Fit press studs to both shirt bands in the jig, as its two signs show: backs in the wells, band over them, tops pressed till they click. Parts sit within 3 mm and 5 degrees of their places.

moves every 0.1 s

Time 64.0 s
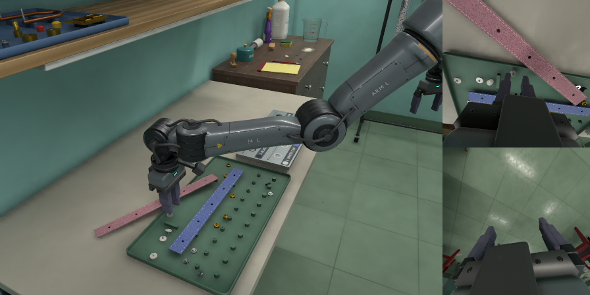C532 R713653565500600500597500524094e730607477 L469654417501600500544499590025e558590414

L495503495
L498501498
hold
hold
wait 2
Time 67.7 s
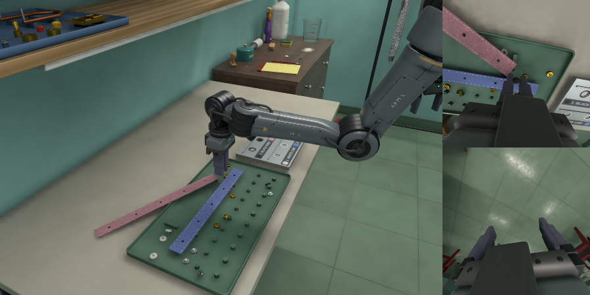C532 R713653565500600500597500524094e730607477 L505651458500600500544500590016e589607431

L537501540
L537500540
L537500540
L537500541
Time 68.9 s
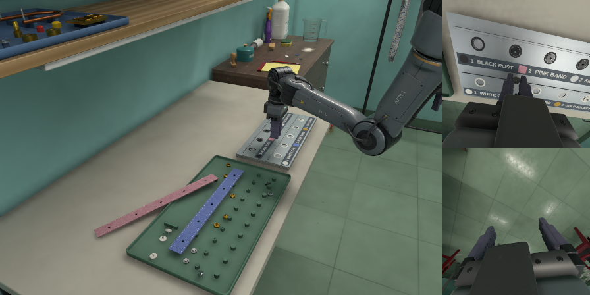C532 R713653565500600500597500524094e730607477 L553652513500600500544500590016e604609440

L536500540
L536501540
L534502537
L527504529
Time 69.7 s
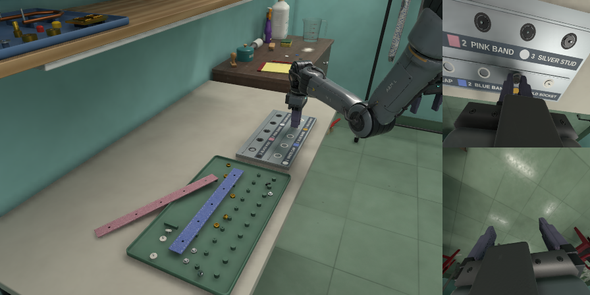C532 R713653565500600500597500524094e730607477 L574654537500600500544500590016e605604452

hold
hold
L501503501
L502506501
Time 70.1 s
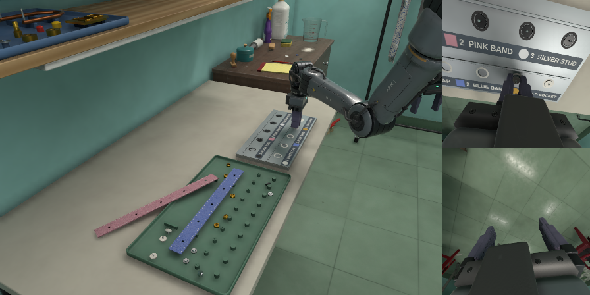C532 R713653565500600500597500524094e730607477 L575655538500600500544500590016e605604452

L502506501
L501504500500500500510
L500502500500500500506
hold
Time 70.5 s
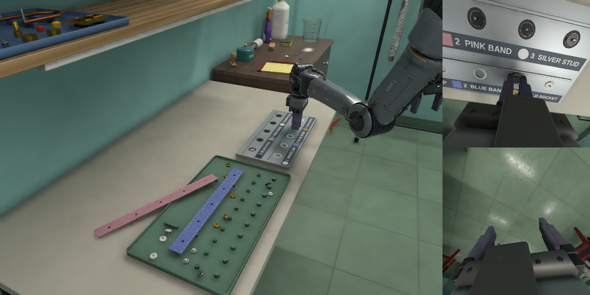C532 R713653565500600500597500524094e730607477 L575657538500600500544500590021e605604452

hold
hold
hold
hold
hold
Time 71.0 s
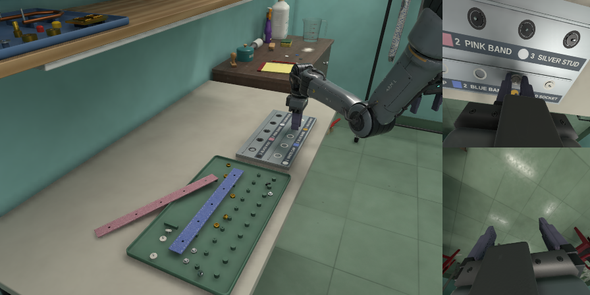C532 R713653565500600500597500524094e730607477 L575657538500600500544500590022e605604452

L499491499
L497483496
L488486485501503501500
L477494471502506502500
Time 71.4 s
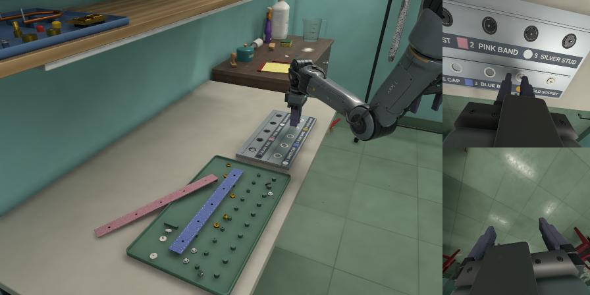C532 R713652566500600500597500524094e730607477 L572652533499600501547499588022e605605450

L470499461503507503500
L468499459504508503500
L468499460503508503500
L468500460503508503500
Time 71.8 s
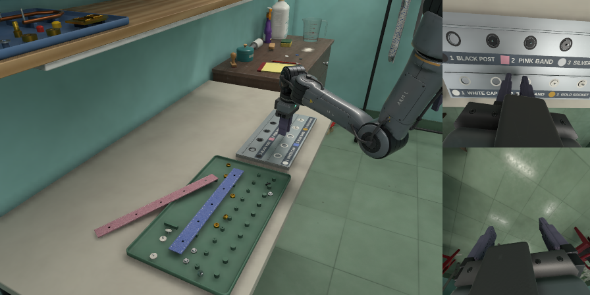C532 R713653565500600500597500524094e730607477 L558651515495600507557497582022e607610437

L467500459502508503500
L468500458501508503500
L468500459499508502500e507502493
L467500459498508502500e503501497
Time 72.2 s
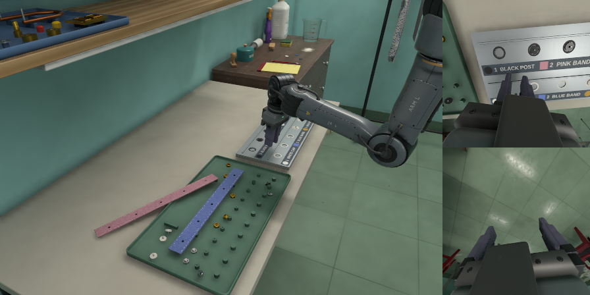C532 R713653565500600500597500524094e730607477 L544651496493599509567498574022e611612431

L467500459498508502500e500500497
L467500458498508502500e498500497
L467500458498507502500e495500498
L467500459498507502500e492500499
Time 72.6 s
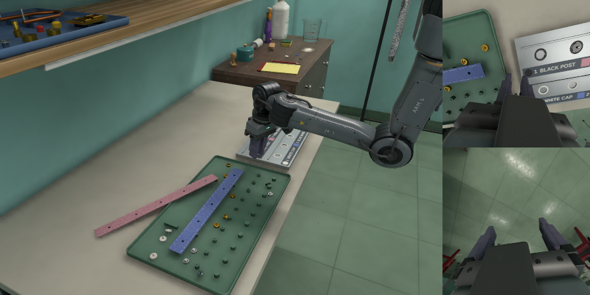C532 R713653565500600500597500524094e730607477 L529651477491599507575502566022e611612430

L467500459497508502500e488499500
L468500459497508501503
L468500459497508501500
L467500459497508501500
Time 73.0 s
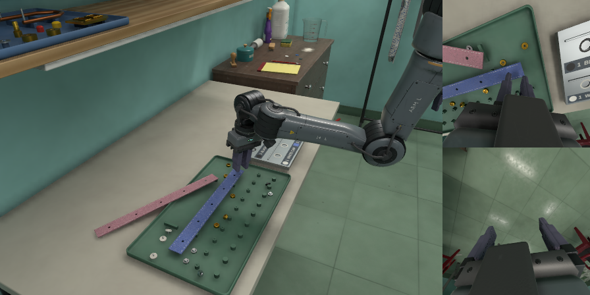C532 R713653565500600500597500524094e730607477 L516651458490599504583506555022e604611430

L467500458498508501500
L467500458498508500500
L468500459497507500500
L467500459497507499500
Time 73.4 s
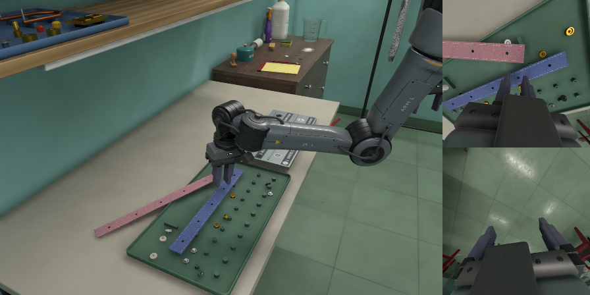C532 R713653565500600500597500524094e730607477 L501651439491600502589507545025e593609428

L467500459498508498500
L468500459499508498500
L468500459499507498500
L468500459499507498500
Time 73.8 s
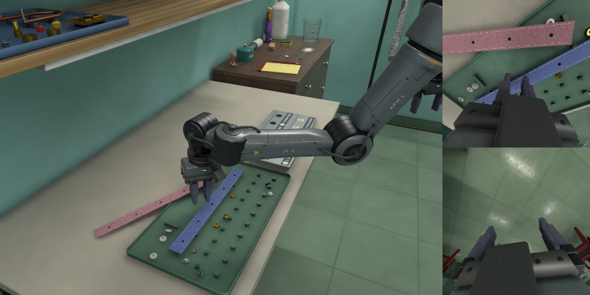C532 R713653565500600500597500524094e730607477 L487652421495600502594504534025e578604421

L468499459499508498500
L468500459499507497500
L469501460498507497500
L471502463498507498500
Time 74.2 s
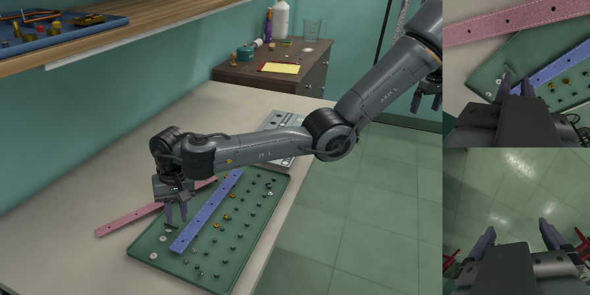C532 R713653565500600500597500524094e730607477 L473652402500600500597500522025e562592408

L478504471499506499500
L485506480500505500500
L492506488500503501500
L496504494
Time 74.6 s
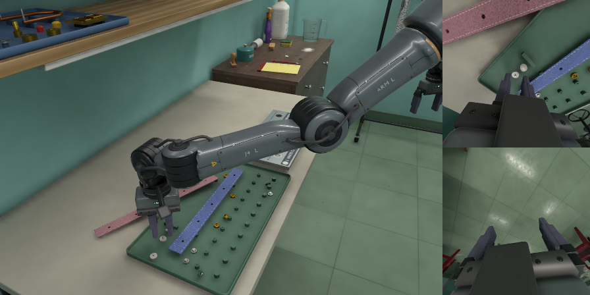C532 R713653565500600500597500524094e730607477 L468654394500600500599500516025e553582400

hold
L499500500
L499500500
hold
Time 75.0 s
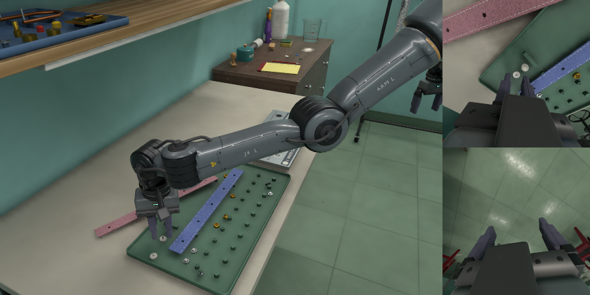C532 R713653565500600500597500524094e730607477 L467654394500600500599500516025e552581399

L500501500500501500500
L500504501500504500500
L500508501500506500500
L499509501500504500500
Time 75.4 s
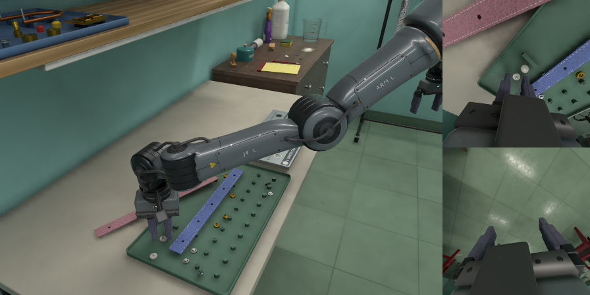C532 R713653565500600500597500524094e730607477 L467657394500600500599500511025e552580399

L500509500
L500506500
L500504500
hold
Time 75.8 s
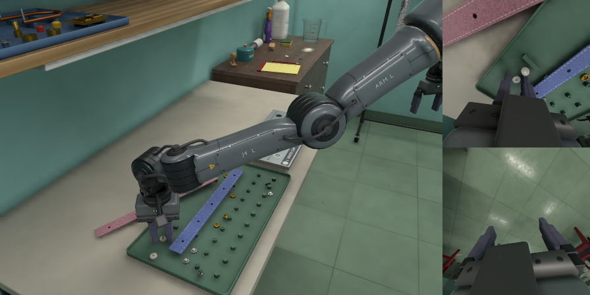C532 R713653565500600500597500524094e730607477 L467659394500600500599500510025e551579399

hold
L500500500500500500485
hold
hold
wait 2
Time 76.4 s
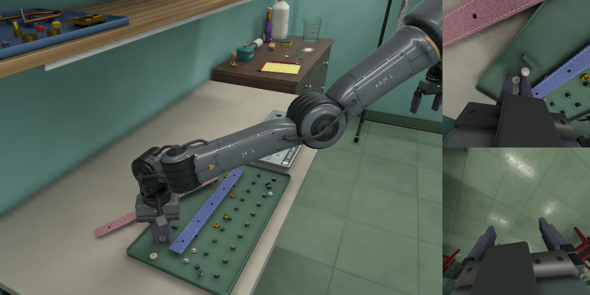C532 R713653565500600500597500524094e730607477 L467659394500600500599500510016e551579399

hold
hold
L500500500500500500493
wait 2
Le496494498
Le492487495
Le489483495
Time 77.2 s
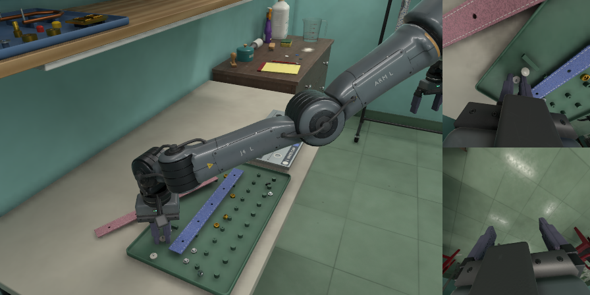C532 R713652565500600500597500524094e730607477 L467659394500600500599500510016e549576398

Le487481497
Le487480499
Le487479502
L500500501e487478505
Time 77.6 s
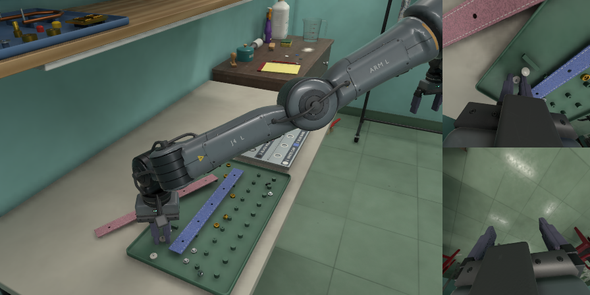C532 R713653565500600500597500524094e730607477 L467659394500600500599500510016e544568397

L500494501e488478505
L500485500e492483501
L504480506500499500500e500497493
L515484518500496500500
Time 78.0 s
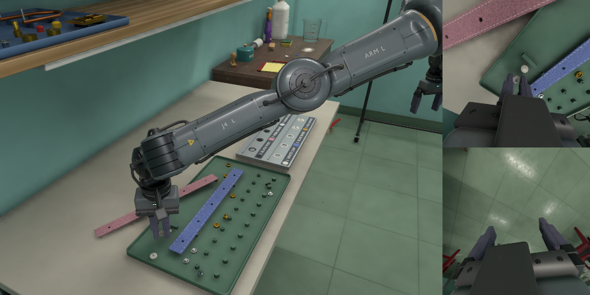C532 R712653565500600500597500524094e730607477 L467654395499600500599501511016e541562397

L526492528500494499500
L532498535501492499500
L527497535501491500500e513513487
L523499529500493500500e501491482
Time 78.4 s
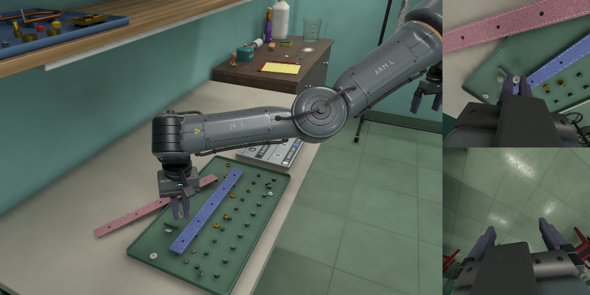C532 R713652566500600500597500524094e730607477 L479651409499600500597501522016e549572391

L520500524500495499500e499489485
L520501522501495498500e501496492
L523501527501494499500e502498493
L529500535501492500500e502498493
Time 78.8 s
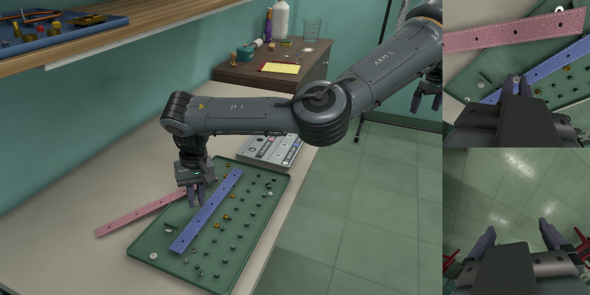C532 R713653565500600500597500524094e730607477 L488652420500600499595500531016e549569385

L533500541501491500500e501498496
L535500543501490500500e497497502
L535500543500490499500e496497506
L535499543500490499500e495500511
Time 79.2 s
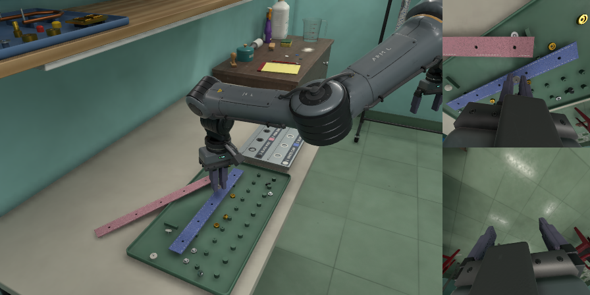C532 R713653565500600500597500524094e730607477 L503652439500600499590500544016e548568386

L534499544501490500500e493497514
L535500544501490500500e491495518
L535499544501490500500e488491522
L534499543500490500500e486489528
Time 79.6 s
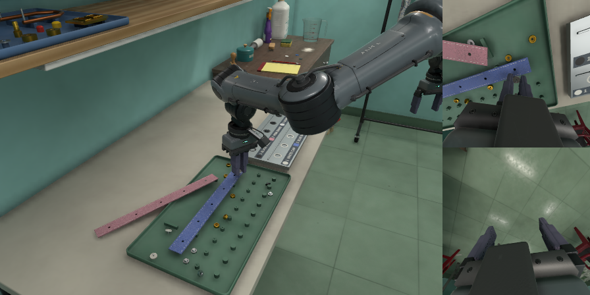C532 R713653565500600500597500524094e730607477 L518652459500600500582500557016e544566393

L534499542500490499500e489493531
L535500543501490499500e494500533
L535501542500490500500e498505535
L535500542500490500500e501508537
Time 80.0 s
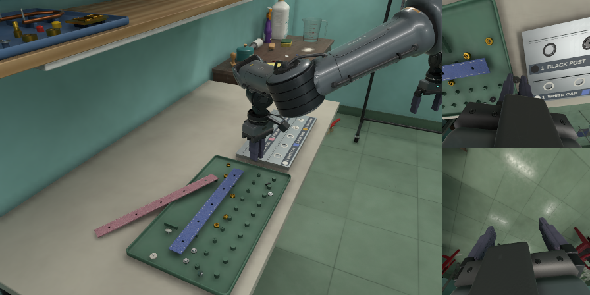C532 R713653565500600500597500524094e730607477 L533652478500600500572500569016e541565408

L535499542500490500500e503509539
L535500542500490500500e506509541
L535500543500490500500e507505543
L535500542500490500500e508501544
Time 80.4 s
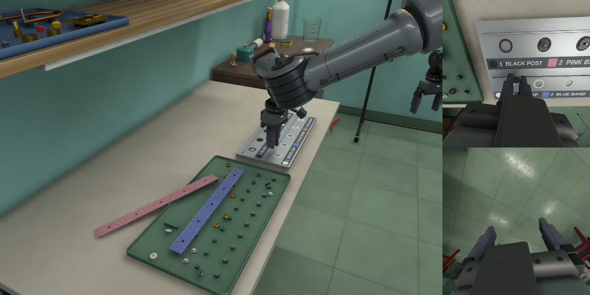C532 R713653565500600500597500524094e730607477 L548652497500600500560500580016e543569427

L534500542500490500500e510499544
L534501541500491500500e513498544
L530503536500492500500e513497539
L523505527500493500500e512498529
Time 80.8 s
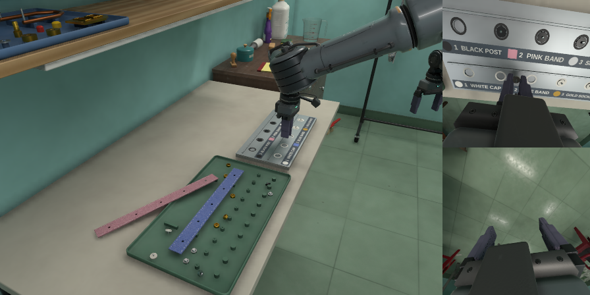C532 R713653565500600500597500524094e730607477 L562652515500600500549500587016e548568446

L515506517500495500500e509498520
L508505509501497500500e504497511
L503503505e501498504
L501501502
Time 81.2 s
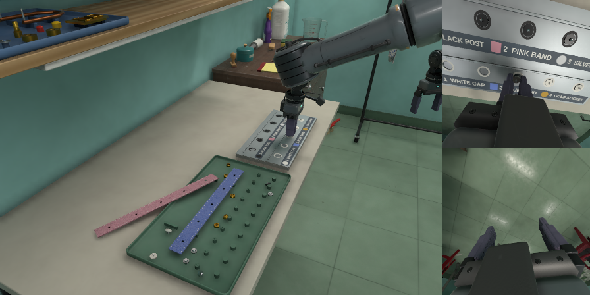C532 R713653565500600500597500524094e730607477 L567654520500600500544500590016e550567452

hold
hold
hold
L501503500
